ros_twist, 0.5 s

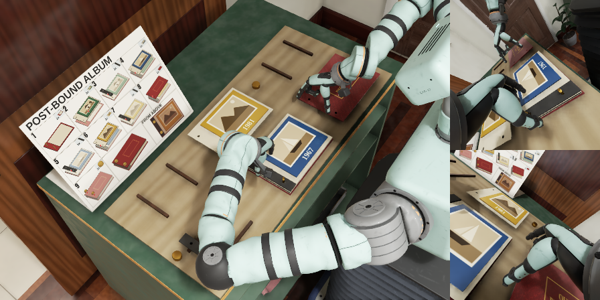R 424 -143 78, 0 24 -97, 100 1 0, 57, tips 13 -8 104, 13 87 104, 6 36 62. L 425 94 73, -4 -1 -100, -15 99 0, 41, tips 13 -3 105, 13 -77 106, 5 -37 62. Base. Camera -5 711 1226, 38 -42 -82, -80 -60 -6

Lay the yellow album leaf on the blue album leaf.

right_twist: {linear: {x: 0.114, y: 0.017, z: -0.003}, angular: {x: 0.00, y: 0.01, z: 0.00}}
right_gripper: {position: 0.057}
right_thumb: {thumb_x: 0.000, thumb_y: 0.000, thumb_z: 0.000}
right_index: {index_x: 0.000, index_y: 0.000, index_z: 0.000}
right_middle: {middle_x: 0.000, middle_y: 0.000, middle_z: 0.000}
left_twist: {linear: {x: 0.114, y: 0.024, z: 0.004}, angular: {x: -0.12, y: 0.11, z: 1.00}}
left_gripper: {position: 0.057}
left_thumb: {thumb_x: 0.000, thumb_y: 0.007, thumb_z: -0.001}
left_index: {index_x: 0.000, index_y: -0.007, index_z: -0.002}
left_middle: {middle_x: 0.000, middle_y: 0.000, middle_z: 0.000}
cmd_vel: {linear: {x: 0.000, y: 0.000}, angular: {z: 0.000}}
